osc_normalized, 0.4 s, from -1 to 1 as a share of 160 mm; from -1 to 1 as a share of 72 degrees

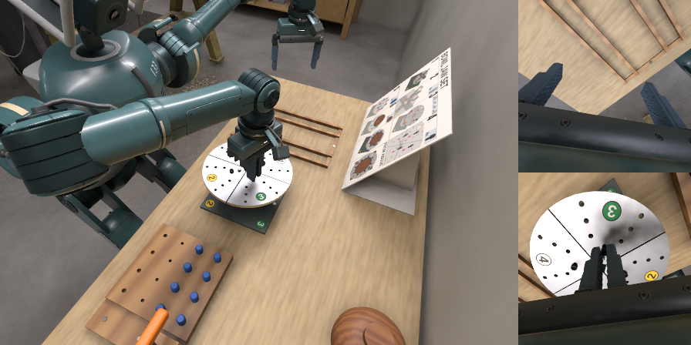R 428 -29 133, 0 0 -100, -36 -93 0, 8. L 380 349 203, 0 1 -100, -84 -54 -1, 106. Base. Camera 592 -429 617, -24 62 -75, 91 40 5

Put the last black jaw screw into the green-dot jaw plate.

[-0.005, 0.001, -0.061, 0.000, 0.000, 0.000, 1.00, 0.000, 0.000, 0.000, 0.000, 0.000, 0.000, -0.93, 0.000, 0.000, 0.000]
